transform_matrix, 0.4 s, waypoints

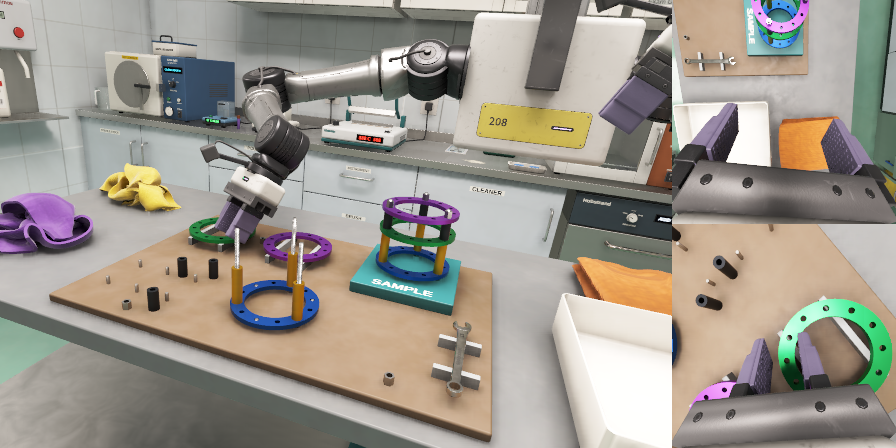R 473 -463 47, 47 -27 -84, -50 -87 0, 32. L 435 64 295, -7 -45 -89, -98 19 -1, 94. Camera 1055 -87 317, -89 -29 -34, -34 94 8
right matrix: 0.725 -0.500 0.474 0.473 -0.419 -0.866 -0.273 -0.463 0.547 0.000 -0.837 0.047; gripper: 0.032
left matrix: -0.173 -0.982 -0.071 0.435 -0.876 0.186 -0.445 0.064 0.450 -0.015 -0.893 0.295; gripper: 0.094

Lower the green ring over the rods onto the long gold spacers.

right matrix: 0.729 -0.491 0.476 0.474 -0.411 -0.871 -0.269 -0.464 0.547 0.000 -0.837 0.048; gripper: 0.000
left matrix: -0.173 -0.982 -0.071 0.434 -0.876 0.186 -0.445 0.065 0.451 -0.015 -0.893 0.296
